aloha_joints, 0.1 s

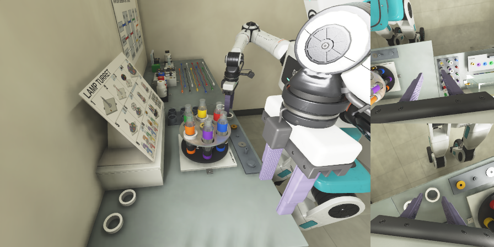R joints 117 63 -120 137 -86 78 -88, 308 -241 55, 0 -1 -100, 37 93 -1, 63. L joints 136 79 -101 118 -65 115 -127, 314 368 246, 0 0 -100, -16 99 0, 60. Torso joints 289. Base. Camera 452 576 547, 9 -81 -58, -100 -7 -5
[2.367, 1.371, -1.757, 2.059, -1.132, 2.013, -2.213, 0.47, 2.047, 1.101, -2.095, 2.398, -1.494, 1.361, -1.535, 0.49, 0.289, 0.000, 0.000, 0.000]

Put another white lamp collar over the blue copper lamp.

[2.367, 1.370, -1.757, 2.058, -1.132, 2.013, -2.213, 0.47, 2.039, 1.099, -2.099, 2.398, -1.504, 1.355, -1.533, 0.49, 0.289, 0.000, 0.000, 0.000]
